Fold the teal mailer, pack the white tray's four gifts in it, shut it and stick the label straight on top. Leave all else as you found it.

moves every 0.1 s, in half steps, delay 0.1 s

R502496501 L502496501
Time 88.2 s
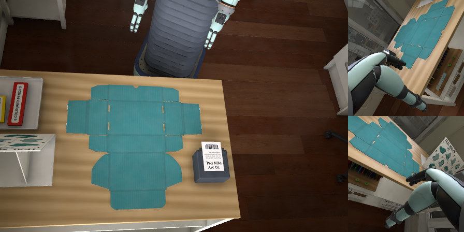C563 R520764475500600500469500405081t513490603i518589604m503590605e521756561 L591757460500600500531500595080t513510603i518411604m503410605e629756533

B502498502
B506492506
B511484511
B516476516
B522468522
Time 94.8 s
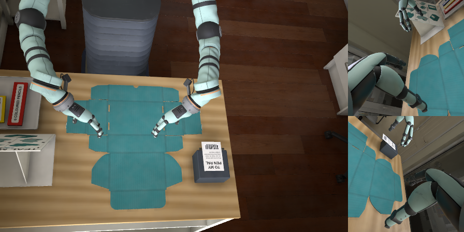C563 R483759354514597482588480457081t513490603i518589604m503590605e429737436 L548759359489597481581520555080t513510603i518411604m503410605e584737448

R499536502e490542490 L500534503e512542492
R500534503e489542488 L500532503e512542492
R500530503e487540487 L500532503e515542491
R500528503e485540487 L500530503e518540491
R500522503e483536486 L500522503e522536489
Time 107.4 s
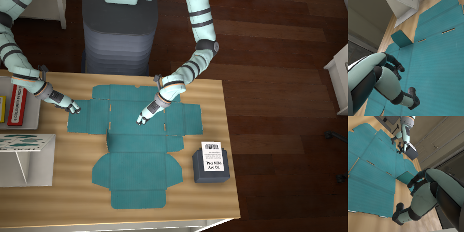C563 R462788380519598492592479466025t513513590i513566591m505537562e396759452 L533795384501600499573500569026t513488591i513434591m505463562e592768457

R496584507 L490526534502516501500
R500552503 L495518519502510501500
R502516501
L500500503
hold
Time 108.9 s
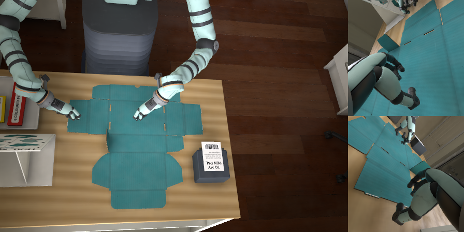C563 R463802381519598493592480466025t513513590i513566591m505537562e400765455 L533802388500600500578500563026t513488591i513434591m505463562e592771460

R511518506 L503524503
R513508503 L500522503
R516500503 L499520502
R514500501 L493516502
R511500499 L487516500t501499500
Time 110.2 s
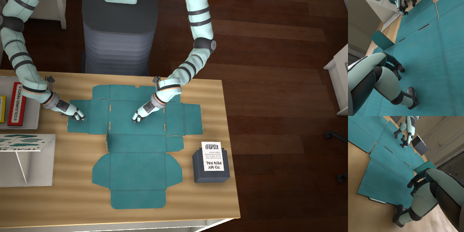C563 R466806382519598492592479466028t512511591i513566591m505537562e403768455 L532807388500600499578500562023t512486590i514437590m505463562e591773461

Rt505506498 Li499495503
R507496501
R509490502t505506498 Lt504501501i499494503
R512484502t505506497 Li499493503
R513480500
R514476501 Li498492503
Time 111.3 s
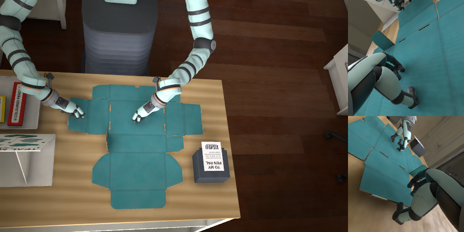C563 R466800382519598492592479466024t513514590i513566591m505537562e401766454 L531807388500600499578501562024t513486590i513436591m505463562e591773462

Rt506504498 Li498490503
Rt499498501
R501496498t496495502 L500516503
R503486500t495496502 Lt503503501
R507478501
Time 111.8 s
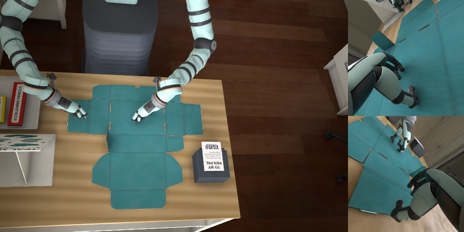C563 R468799382520598492592479466024t515514590i513566591m505537562e402766453 L532807388499600499579501562025t513486590i513434591m505463562e591773462

R511474499t498499501 Li498493504
R516474500 Lt503503502
R517476501 Lt503504502
R518478500
R517482501
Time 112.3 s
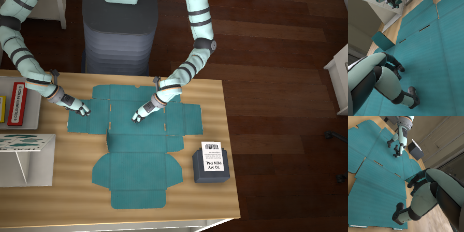C563 R472793382519598492591479465025t513513591i513566591m505537562e401764451 L531806388499600499578502562025t513487590i513434591m505463562e591773462

R514486501
R508490499 L503516503
R498496499 L505516504
R477510499 L507516504
R459522500 L507510504
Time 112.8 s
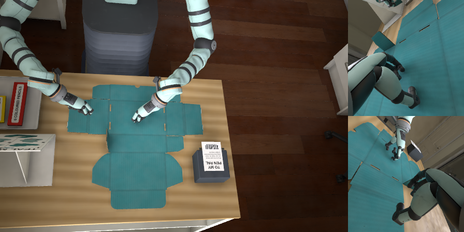C563 R473791382520598492591479465025t513513591i513566591m505537562e402763450 L531806388499600499579502562025t514486591i513434592m505463562e591773462

R452530499 L506480502
R454520496 L506450502i499495502
R474468500e486486501 L504438511501494498500t498499499i500502499e511486493
R496420507e483470489 L507448526501490498500i501506497
R517416527 L511470540500484500500t497498499
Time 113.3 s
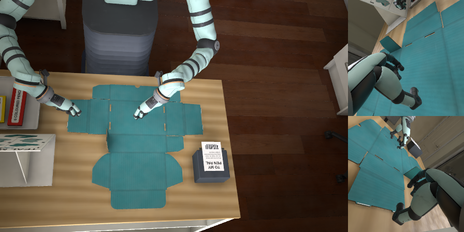C563 R463791381520598492591479465025t513513591i513566591m505537562e397762454 L533797390500600500576500564030t515489592i512429594m505463562e593771461

R533436548 L514488545500480500500i501504498
R548464565 L516496547500478500500
R556490577 L515500548502478501500
R558500581 L515500548502478501500
R556508577e512528517 L513498547500478500500
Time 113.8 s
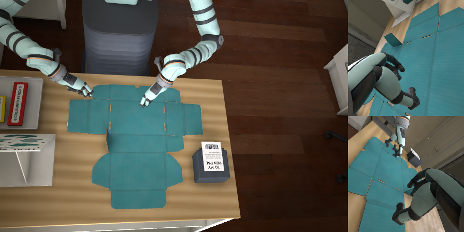C563 R474780397519598492591479465025t513513591i513566591m505537562e393758455 L537795402500600500562501578026t513488591i513434591m505463562e599773470

R544536562 L515498548501480498500
R530566543 L514504545501480498500
R515586520 L511518540500482500500
R503586505 L509526530500486500500
R500550503 L504516517
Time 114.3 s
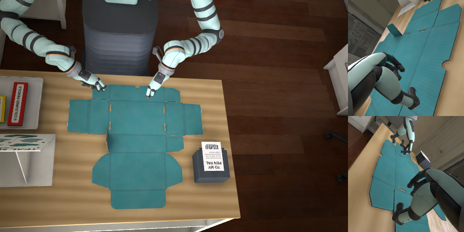C563 R483796409520598493591479465025t513513591i513566591m505537562e397768463 L540797414500600499546501589026t513488591i513434591m505463562e601777482

hold
R499500502
R499498502
R500500503 L500502503
R502514501e511512506 L499518502
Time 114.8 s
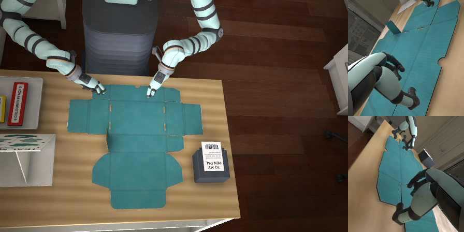C563 R483800409520598493591479465025t513513591i513566591m505537562e398771466 L540799415500600500545500589026t513488591i513434591m505463562e601778485

R504526501 L499532502
R506524502 L500530503
R509518502 L500524503
R512508502 L499522502500500500500
R514500501 L499520502
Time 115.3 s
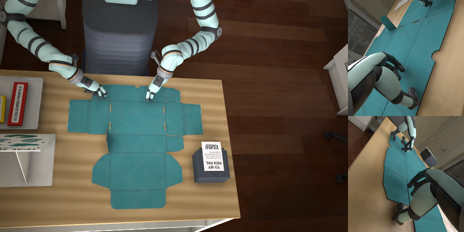C563 R484806409520598493591479465025t513513590i513566591m505537562e401774468 L540806415500600500545500589026t513488591i513435591m505463562e601780488

R514500501 L494518501t501499500
R513500500 L490518500t502499500
L491516498i500499501
Rt504502499 Lt505499500
R508500499t504503499 Lt506499500
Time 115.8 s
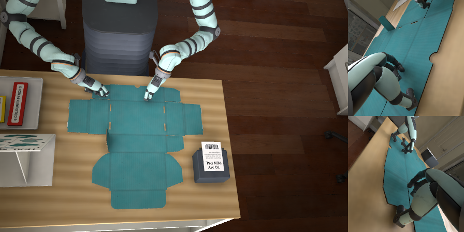C563 R486806410519598492592480466028t511511591i513566591m505537562e402774467 L539807416501600500545500589024t510487590i514436590m505463562e599780487

Rt505504499 L497516500i499498502
Lt506500501i499497503
Lt506501501i499496503
Rt506505498 L499516502502500501500t506501501
R507500501 Li499495503
R506498499t506506498 Lt506502501i499494503
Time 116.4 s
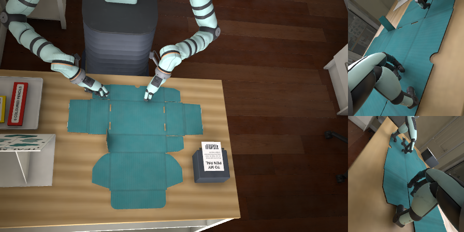C563 R485806409519598492592480466027t512511591i513566591m505537562e402774467 L539807415500600500545500589022t512486590i514437590m505463562e599780487

R507494501t506505498 Lt506502501
R509490502t506505498 Li499493504
R512486502 Lt506503501i498492504
R512482502
R513476503 Li498490504
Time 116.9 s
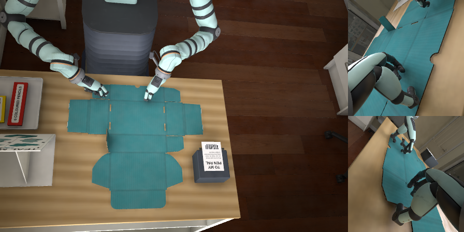C563 R485804409519598492592480466026t513512591i513566591m505537562e401774466 L539807415500600500545500589023t513486590i514437590m505463562e599780487

R516476503
Lt506503502i498489504
Rt506505497
Li498488504
Lt506504502i498487504
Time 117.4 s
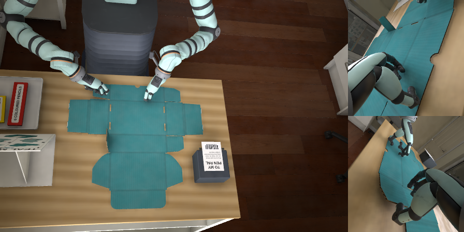C563 R486801409519598492592480466025t514513590i513566591m505537562e401773465 L539807415500600500545500589023t514486590i514437591m505463562e599780487

R513498503
R513498503 Li498487504
R513496503
R519486502498508499500 Lt504504501i498487503
R526476500498514499500
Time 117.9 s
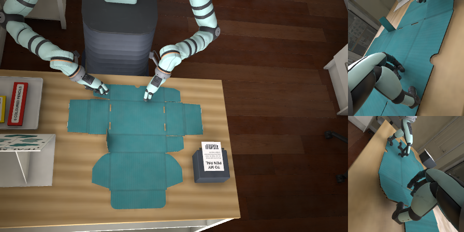C563 R486800409519598492592480466024t514514590i513566591m505537562e401772464 L538807415500600499545501589024t514487590i513435591m505463562e599780488

R530472499496518499500 Li498488503
R525468498494520501500t497497501
R525470498494520501500t495496502 Lt503504501i498490503
R531474497494522501500 Lt502505501
R538480498494524501500e556532505
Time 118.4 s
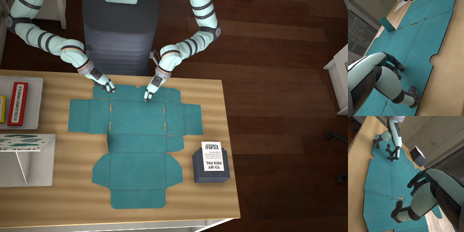C563 R493793409517597485584478451024t515514590i513566591m505537562e407776464 L539806415499600499545501589025t515486591i513433591m505463562e599780487

R545486498494526501500t499499500 Li498491503
R547498500493526502500 Lt502505501
R545506498493526502500t499500500 L504518501
R540516499495526503500 L506518502t501505501i498492503
R535522498495526503500 L507518501
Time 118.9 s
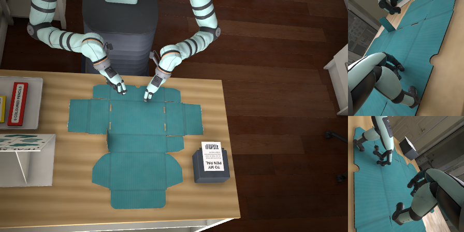C563 R505792408511597476570476433025t513513590i513566591m505537562e424785466 L539806415499600499545501589026t515486591i513432591m505463562e599780487

R533526498495524503500
R530526501495520503500e529506509 Lt500506501i498493504
R524526502e506496489
R520526501e500496490 Li498494503
R513522500e500500497 Lt499506500i498494503
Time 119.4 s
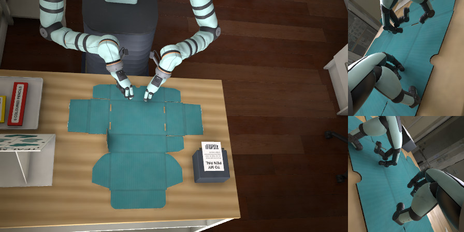C563 R512799408504596471558474423025t513513590i513566591m505537562e435788469 L539806415499600499545501589026t515486591i513432592m505463562e599780487

R508512499 Li498495503
R504506501500500500500
R498496499 Lt499506500
R486474499500498500500 Li498495503
R476458498500494500500
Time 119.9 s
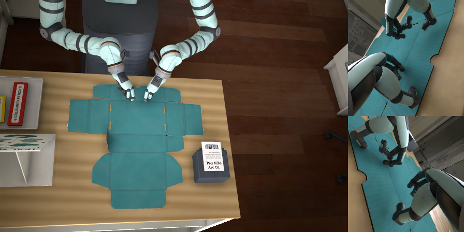C563 R513801408505596471559474423025t513513590i513566591m505537562e435788469 L539806415499600499545501589026t514487591i513433592m505463562e600780487

R472466500503488500500 Li498496503
R472478500504482498500 Lt499506499
R473482498504480498500 Li499496502
R473484501506480499500 L507518504t500506499
R470486501507480498500 L507510504t501506499i499496502
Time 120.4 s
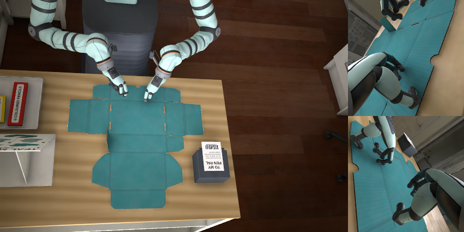C563 R505793408510596475569475432025t513513590i513566591m505537562e425785466 L539806415499600499545501589026t514487591i513433592m505463562e599780487

R469488500505480497500 L507502504i499497502
R467490502504480498500 L507494501t502504498
R463486501503482500500 L504484501t501500499i499499502
R448468501502490501500 L500470503t499497499
R434454495500496503500 L498460499500502500500t498496499i501503498e498494483
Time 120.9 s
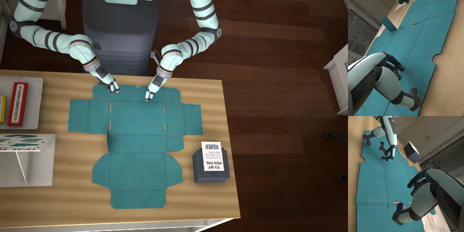C563 R495790408515597481580477444025t513513590i513566591m505537562e410777462 L540804415500600500545500589031t516491591i512430594m505463562e600780487

R438448478500494503500 L496454486500508500500t498497500i501504498
R446454458503488500500 L492456472500514500500i501503498
R441474439507482498500 L490474458501520498500
R430492427508480499500 L488490449500524500500
R426498426507480498500 L486496445500526500500
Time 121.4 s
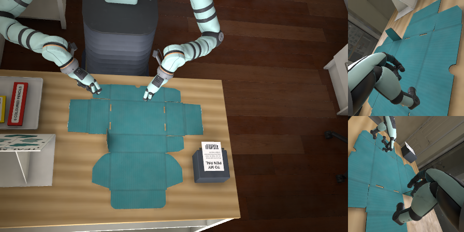C563 R478780397516598485586479453025t513513590i513566591m505537562e395762456 L538795408501600501556499583026t513487591i513434592m505463562e600776477

R429504432505480497500e495476481 L486498447500526500500
R442532445504484498500e513502487 L486498447499526502500
R461564463503488500500 L488502449499524502500
R481586482 L490514456499522502500
R497588497 L492524465497518500500
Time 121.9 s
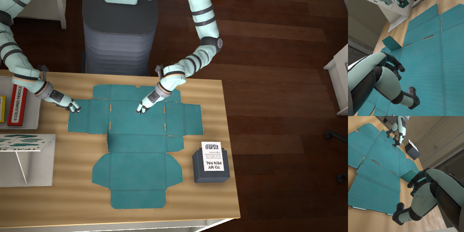C563 R463790381520598493591479465025t513513590i513566591m505537562e395758453 L534796392500600501574499567025t513487591i513434592m505463562e596770463

R502554504 L496516483
L500502497500502500500
L500498503500500500500
hold
hold
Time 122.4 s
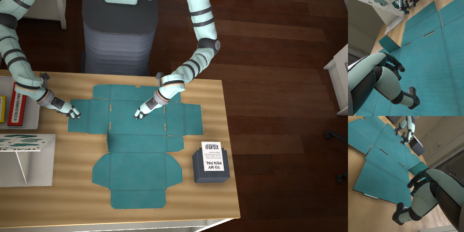C563 R462800381519598492591479465025t513513590i513566591m505537562e398763455 L533799389500600500579500562025t513487591i513434592m505463562e594769460

R505514504 L502514501
R511528506 L503530500e487516510
R512526505 L502530501
R509518502 L503524503
R513508503 L500520503
